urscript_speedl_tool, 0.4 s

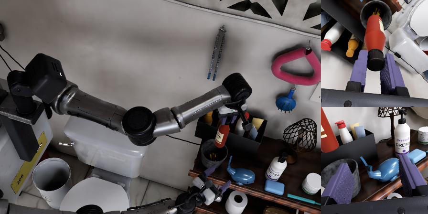R 278 1281 636, 77 0 64, 64 0 -77, 68. L 287 1109 781, 0 100 3, -97 1 -22, 23. Base. Camera 2281, 4 80 59, 100 -5 0

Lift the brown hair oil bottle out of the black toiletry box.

speedl(in_tool([0.000, 0.000, 0.000, 0.00, 0.00, 0.00]), a=5) # right
rq_move(71) # right
speedl(in_tool([0.209, 0.016, 0.069, 0.00, 0.04, 1.00]), a=5) # left
rq_move(254) # left
set_base([0.000, 0.000, 0.000])
